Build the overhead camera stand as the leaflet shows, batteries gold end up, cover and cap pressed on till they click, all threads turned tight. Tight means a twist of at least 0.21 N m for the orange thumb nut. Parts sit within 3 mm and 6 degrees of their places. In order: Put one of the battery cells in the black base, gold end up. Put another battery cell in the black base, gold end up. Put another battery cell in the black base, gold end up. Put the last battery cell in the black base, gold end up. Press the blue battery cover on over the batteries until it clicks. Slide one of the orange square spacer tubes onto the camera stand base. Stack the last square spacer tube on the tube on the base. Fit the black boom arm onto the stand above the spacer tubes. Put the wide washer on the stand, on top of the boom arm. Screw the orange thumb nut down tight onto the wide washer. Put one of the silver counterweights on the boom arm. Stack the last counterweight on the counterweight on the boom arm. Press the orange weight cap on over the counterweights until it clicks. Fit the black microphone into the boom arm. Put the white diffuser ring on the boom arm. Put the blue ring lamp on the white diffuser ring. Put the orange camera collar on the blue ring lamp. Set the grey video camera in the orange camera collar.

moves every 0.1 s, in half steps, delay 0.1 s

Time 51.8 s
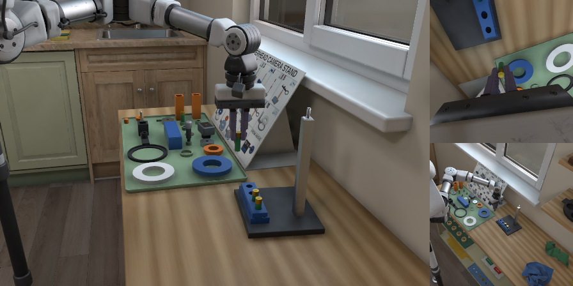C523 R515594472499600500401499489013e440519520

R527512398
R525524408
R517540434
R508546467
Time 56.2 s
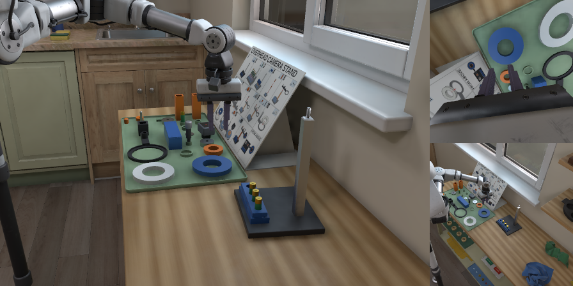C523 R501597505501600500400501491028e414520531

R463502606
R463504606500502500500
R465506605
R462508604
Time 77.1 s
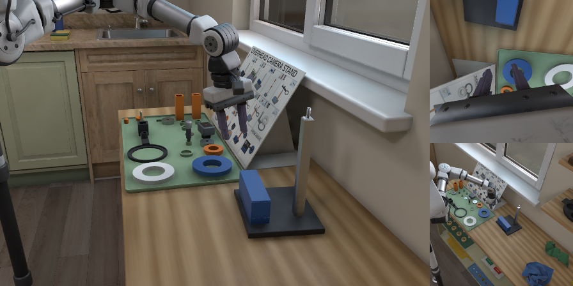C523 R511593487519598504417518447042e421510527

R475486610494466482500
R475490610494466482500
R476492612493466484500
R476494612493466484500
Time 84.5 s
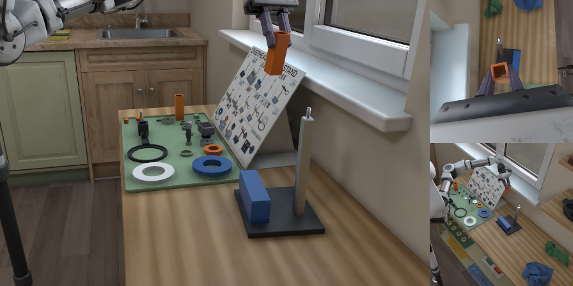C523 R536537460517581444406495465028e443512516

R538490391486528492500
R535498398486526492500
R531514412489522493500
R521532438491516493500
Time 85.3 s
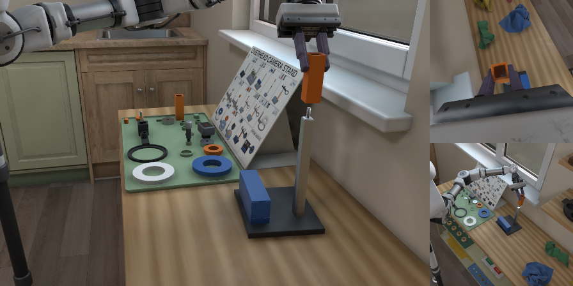C523 R545543433507573432401499489028e459520504

hold
hold
R501512502
R501526502
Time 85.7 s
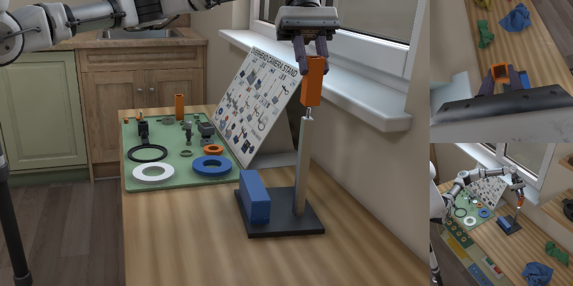C523 R545544433507573432401499489028e458521505

R499534503
R498530501
R498522501502500499500
R500520500
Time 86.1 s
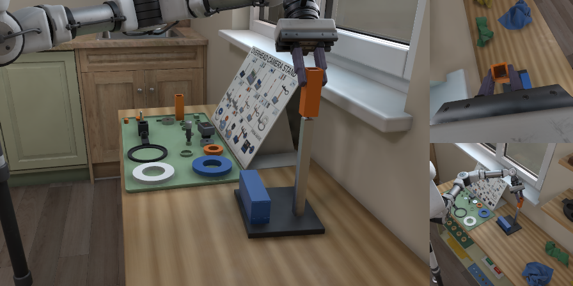C523 R545550433507573432401499489028e458524506

R500526500
R500536500e499528503
R500548500e496536505
R500558500e496534505
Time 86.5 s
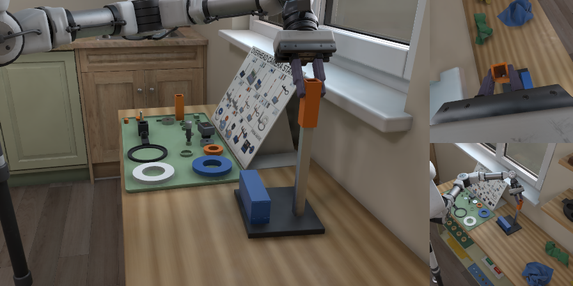C523 R545557433507573432401500489028e458529506

R500564500
R500564500
R500566500
R500566500
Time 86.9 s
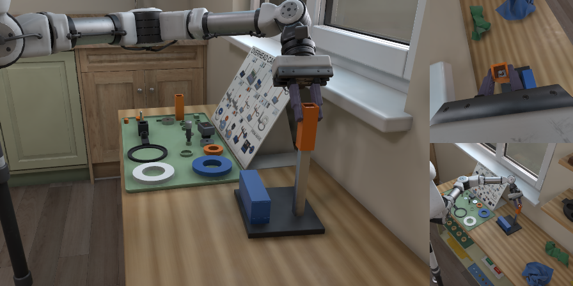C523 R545570433507573432401500489028e457535507

R500566500
R500564500
R500566500
R500566500
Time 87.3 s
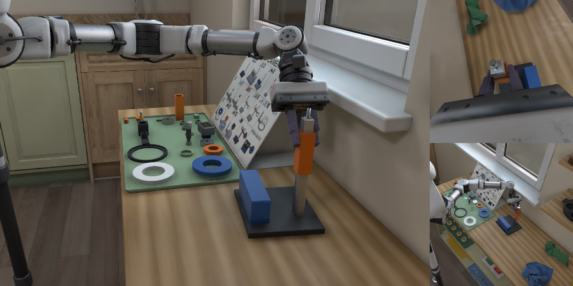C523 R545582433507573432401500489028e457540507

R500566500
R500564500
R500564500
R500562500
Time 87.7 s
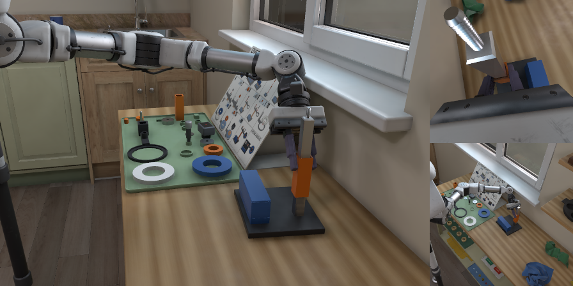C523 R545597433507573432401500489028e456548505

R500552500
R500540500
R499524498
hold
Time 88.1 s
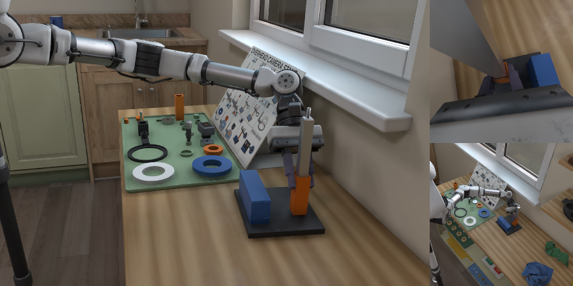C523 R545606433507573432401500489028e456553504

R500500500
hold
hold
R500500500499500498520
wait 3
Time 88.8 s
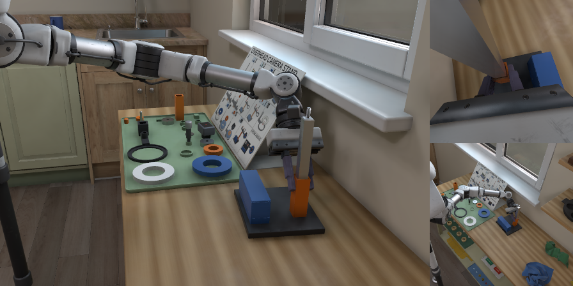C523 R545606433508573432401500489029e456553504

hold
hold
R500492507
R496476521
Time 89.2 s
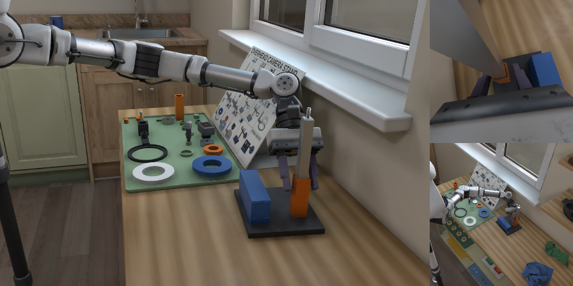C523 R545606433508573432401500489048e456553504

R495458538
R496444551
R494432552501500502500
R493420544501498502500
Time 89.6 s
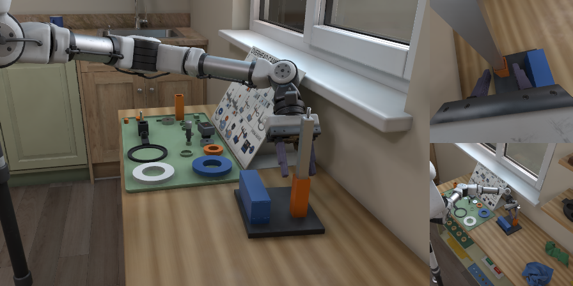C523 R544598440508573432401501489048e453549508

R479422547505492504494e473460533
R459440568509482507500
R445456587512472509500
R438466595512470509500
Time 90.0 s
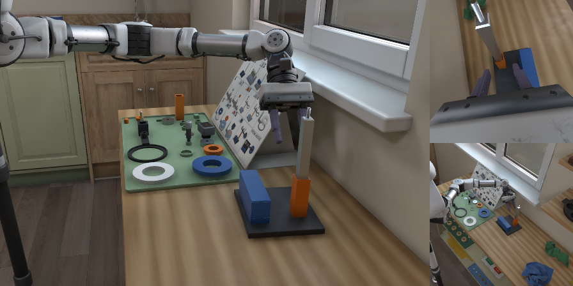C523 R539583453511576436402498480048e443539518

R437466593512470509500
R438470595511468507500
R439474597511468507500
R439478601510468506500
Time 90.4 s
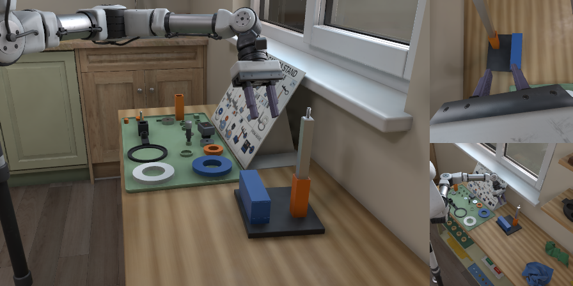C523 R527577470519581445408496461042e429532527

R440482603510468506500
R442486602509466504500e408472522
R443490604508466505500e410480517
R446492604507464503500e409486512
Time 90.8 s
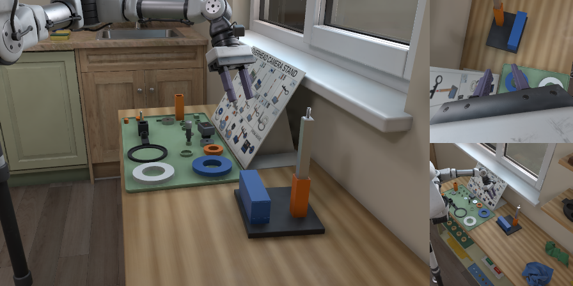C523 R515573490528586457420496440042e409524533

R447498606507464500500e415482506
R450502607506464499500e418486502
R448508608505466497500e423494499
R451512609505466497500e424500497
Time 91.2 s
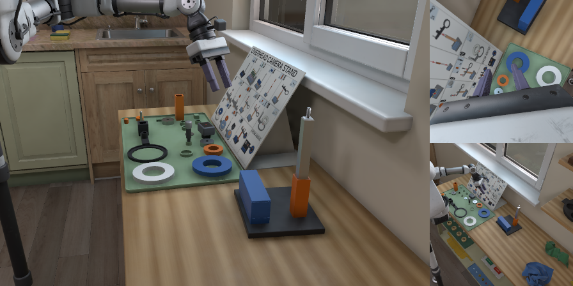C523 R504572512537588469437499422042e392521534

R453516609504464495500
R456520610503464493500
R456524610501466495500
R458528609500466493500
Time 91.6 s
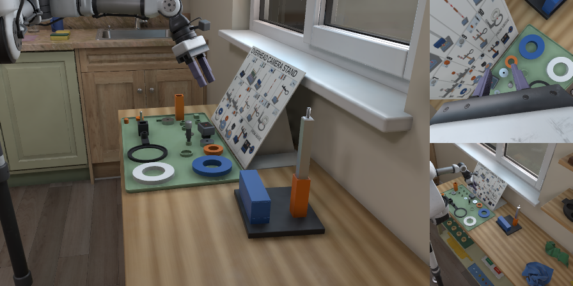C523 R493576537547587483461503408042e374523533

R461530607499466491500
R461534610501466490500
R461534610501466490500
R461532610500468488500
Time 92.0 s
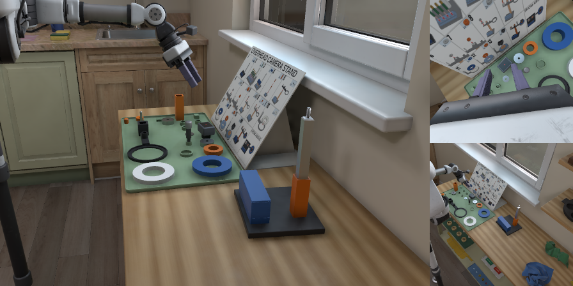C523 R485582559555583495484505401042e366528531

R461534607497468488500e477546493
R462534609496468486500
R463534606498468485500
R462532604498470485500
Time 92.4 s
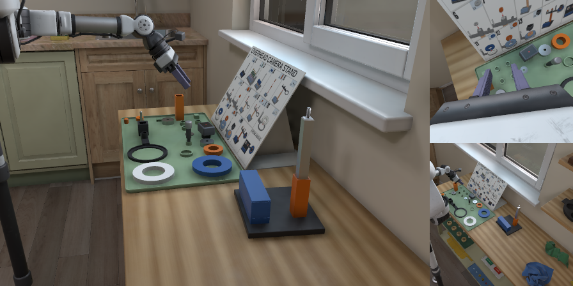C523 R478588578561579505504503400042e363535530

R470534586497476488500
R480538556498484492500
R492532526500492496500
R496518509
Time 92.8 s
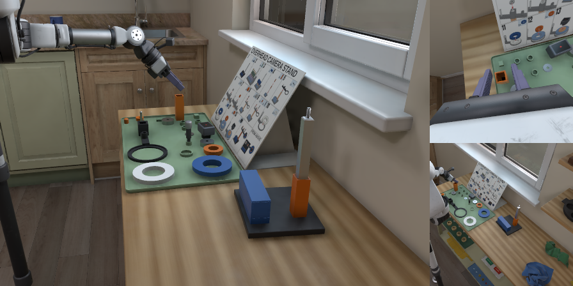C523 R471596596566574514521500402042e363544529

hold
hold
hold
R502514499
R502530499
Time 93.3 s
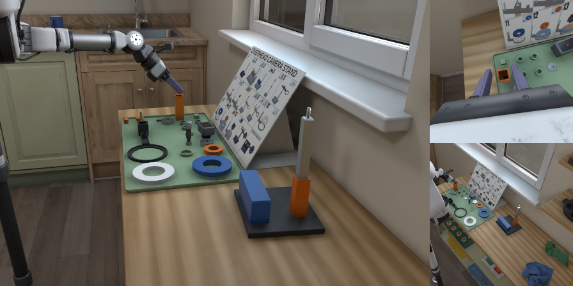C523 R471598596566573515522500402042e363545529

R502544499
R502546499
R502540499
R500530500
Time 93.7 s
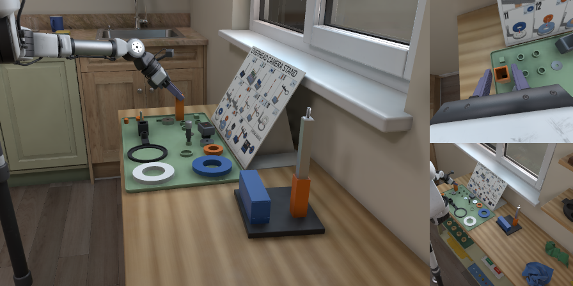C523 R471606596566573515522500402042e365549528

R498516501
hold
hold
R500500500500500500460
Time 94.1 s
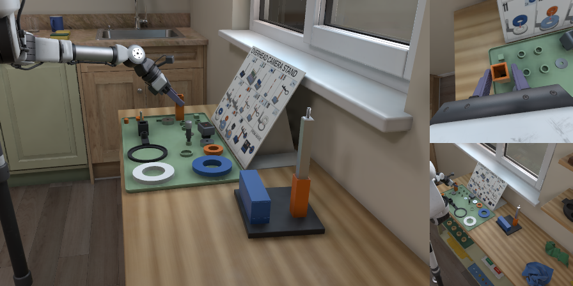C523 R471609596566573515522500402042e365550528

R500500500500500500460
R500500500500500500460
hold
R500500500500500500465
hold
R500496500
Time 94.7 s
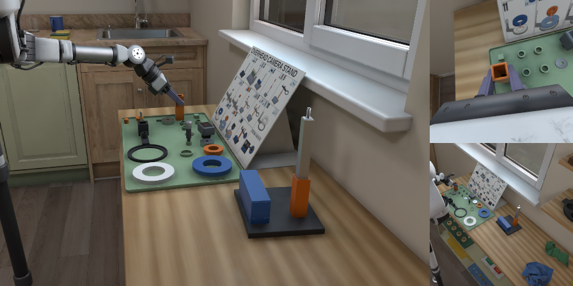C523 R471609596566573515522500402028e365550528

R500480500
R502458499
R502428496
R504408491500502500500
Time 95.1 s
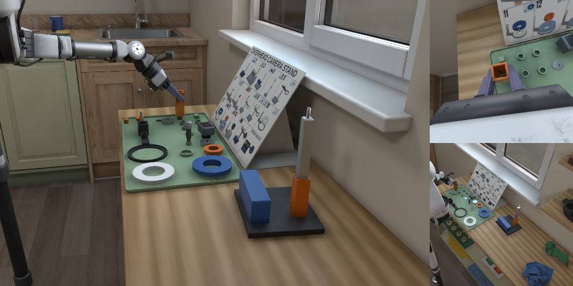C523 R471601596566573515522500402028e364546529

R508398479502506503500
R515398463501510506500e493440504
R522406447502516508500
R528416434501518509500
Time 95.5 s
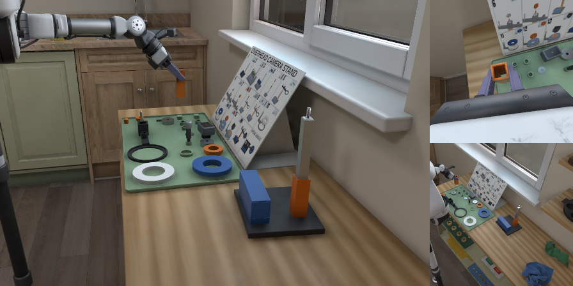C523 R474581589565575512516502401028e362534529

R535430421502522511500
R539444409503526512500
R539458402503528512500
R540464399503530512500
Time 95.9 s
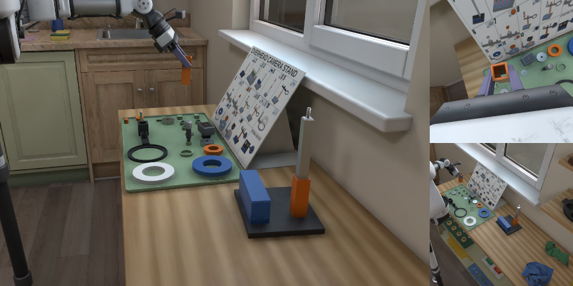C523 R482569572560580503499505400028e365523530

R542468398502530511500
R544468397500530512500
R542470398499530510500
R542468398499532510500e546480507
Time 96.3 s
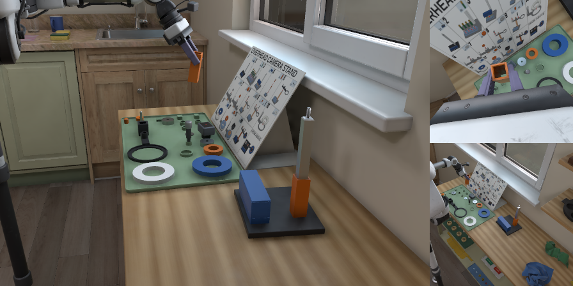C523 R490563551553585492478505403028e372516531

R542470398500532507500e548484506
R544470397500532507500e552486506
R542470398499530505500e556484504
R542466398497530507500
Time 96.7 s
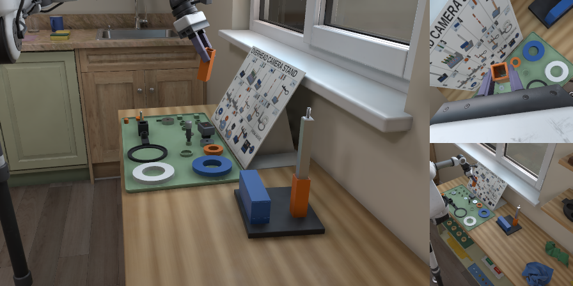C523 R498557533546587482459503409028e379514532

R542468398496532505500
R544468397497532502500
R542468398497532502500
R542466398495532503500
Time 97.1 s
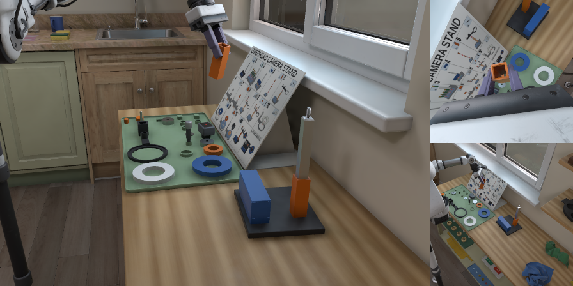C523 R507551512539588471440500420028e392510532

R542468398494532501500
R544470397493530500500
R544470397492530498500e580506485
R545470399492530498500e584508480
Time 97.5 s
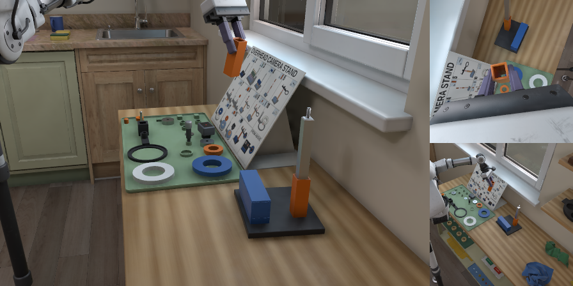C523 R516543489529586459422496437028e411508530

R547474400492532498500
R549476399492530495500
R551480398490530494500
R551482398490530494500
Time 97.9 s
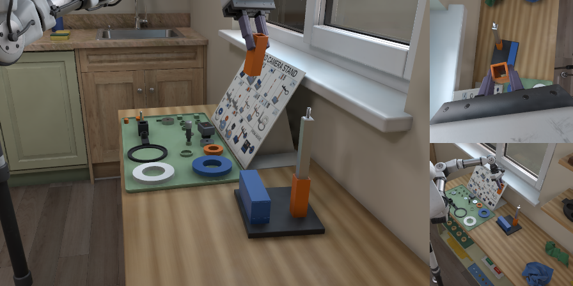C523 R525539471522584450412495453028e425509526

R552486399490530494500
R555488400489528493500
R555490400488528491500
R554492403488526491500
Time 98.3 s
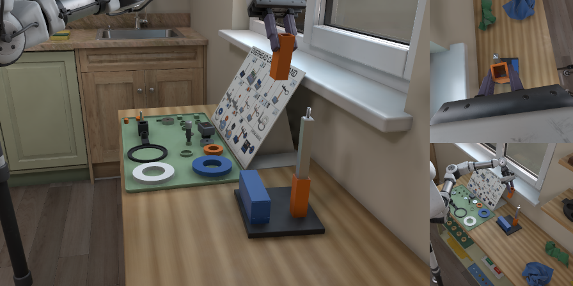C523 R537536448513578438403496476028e447513514

R548506413489524493500
R540524430490518492500
R524540458494510494500
R510542485
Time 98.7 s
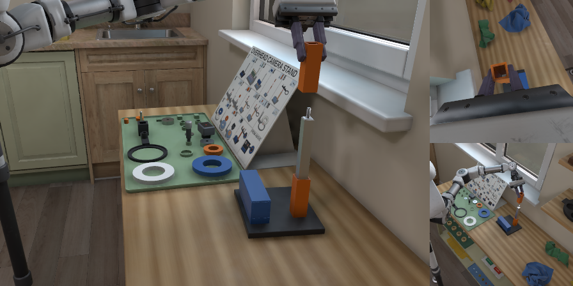C523 R545539434508573432401500489028e457516505

R500528500
R498512501500500500500
hold
R500500500
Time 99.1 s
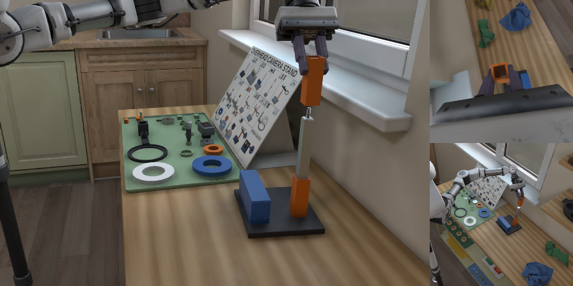C523 R545544433507573432401500489028e458520505

hold
R500506500
R497522499
R498532501
R498532501
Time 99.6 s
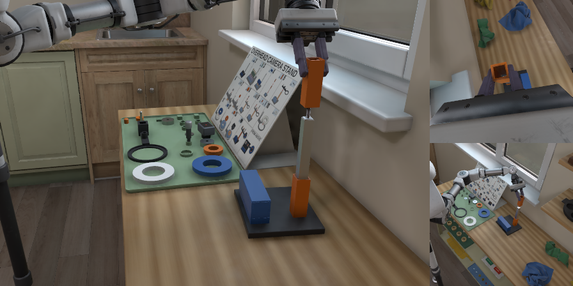C523 R545546433507573432401500489028e458522506

R500526500
R500522500
R500526500
R500540500e498532504
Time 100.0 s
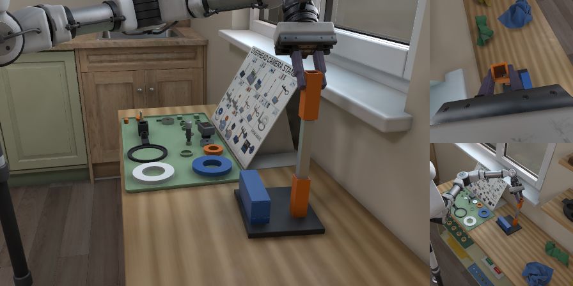C523 R545552433508573432401500489028e457524506

R500554500e500540504
R500564500e498538504
R500566500e497532502
R498572501e498536504
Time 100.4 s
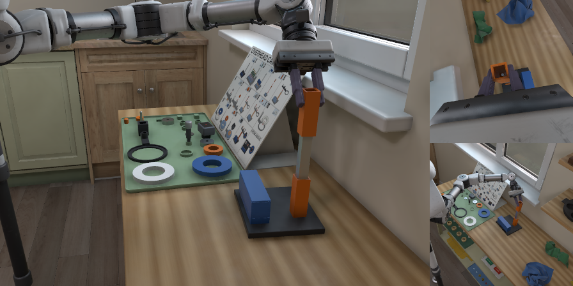C523 R545563433507573432401500489028e457532507

R500568500e498532501
R500572500
R500560500500502500500
R498554501
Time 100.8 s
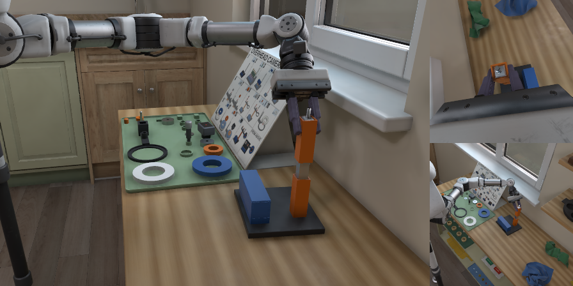C523 R545577433507573432401500489028e456539507

R500534500
R500516500
hold
hold
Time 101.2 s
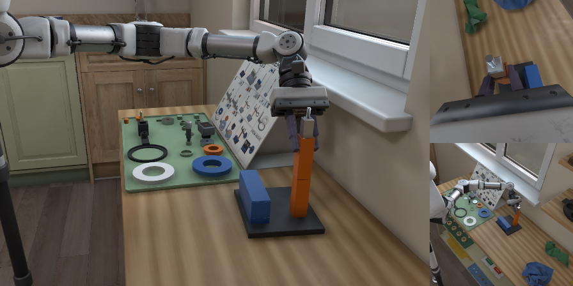C523 R545583433507573432401500490028e456541506

R500500500500500500520
hold
hold
hold
hold
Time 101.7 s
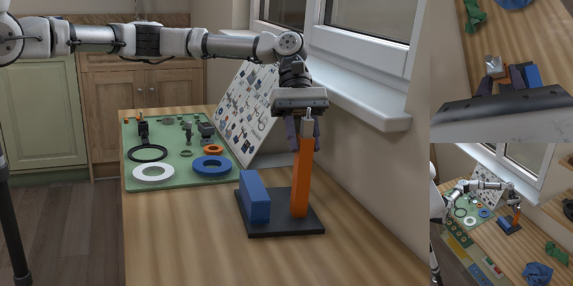C523 R545583433507573432401500490042e456541506

hold
R499498503
R498486513
R498470527
R496454544
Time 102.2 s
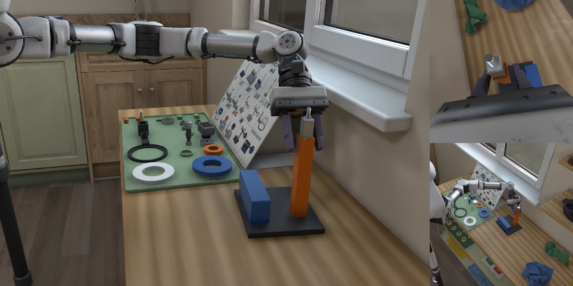C523 R545581435507573432401500490048e456540508

R494444552
R488440554
R480444552503500501500
R458470562508498502500
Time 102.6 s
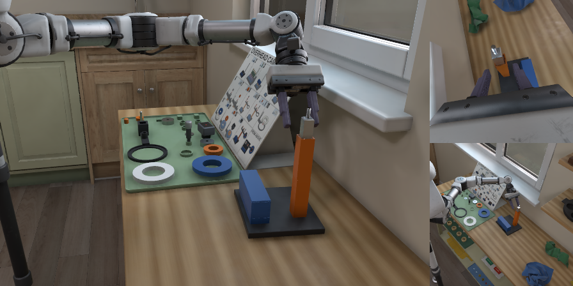C523 R543571445507573432401500490048e451534512

R436500576514498503500
R424520583515498502500
R422520584515500502500
R422522584516500504500
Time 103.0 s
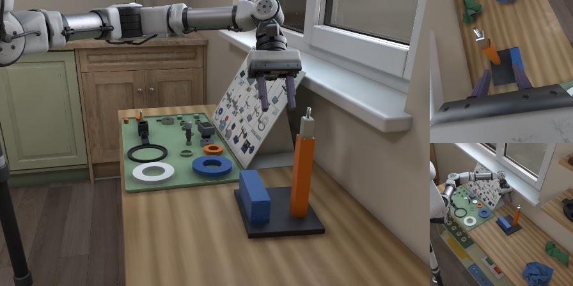C523 R532570458507578438401500488048e441531520

R422522584516498504500e426494540
R425524584516498504500
R425524584514498503500
R425526584516500504500
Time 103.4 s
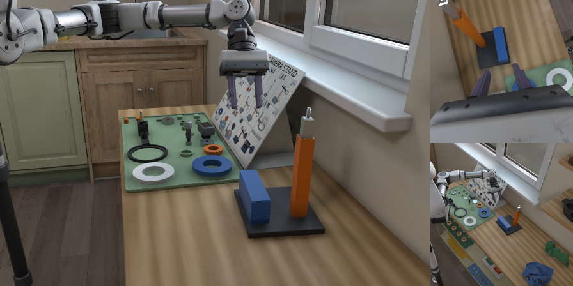C523 R515575477506586449401499487048e421529530

R424526583516500504500
R425526584516498504500
R425528584515498502500
R426530583515498502500
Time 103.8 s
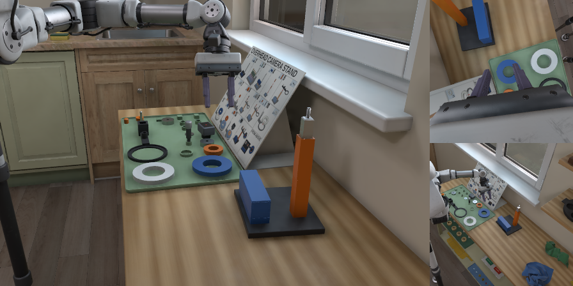C523 R501579492505590457401498486048e409528533

R426530583515498502500
R426532583516498504500
R426532583516498504500e428498501
R426532583516498504500e432504499
